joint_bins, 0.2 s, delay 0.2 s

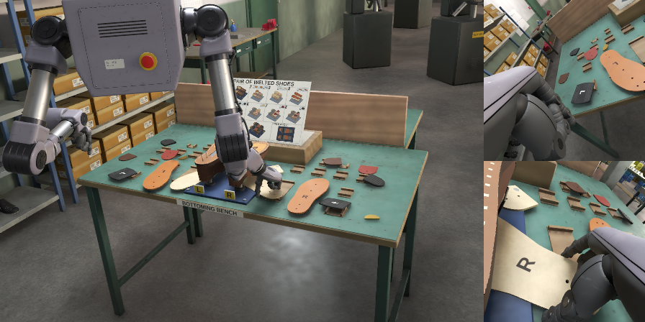R joints -25 5 83 -40 -41 98, 277 -378 7, 15 8 -98, 43 -90 -1, 53, tips 15 2 125, 25 96 127, 5 44 73, -11 40 64, -27 38 58. L joints -38 14 135 10 -50 0, 306 289 220, 16 1 -99, -97 18 -16, 0, tips 21 -44 80, 20 -45 124, 5 -43 75, -11 -40 66, -27 -38 60. Torso joints 662. Base. Camera -1314 -259 837, 92 -2 -40, -5 -100 -7

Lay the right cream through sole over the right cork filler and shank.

126 129 133 131 125 125 99 128 128 128 128 128 128 128 128 127 128 128 127 128 128 127 128 128 128 128 128 128 0 128 128 128 128 128 128 128 128 128 128 128 128 128 128 128 128 128 128 128
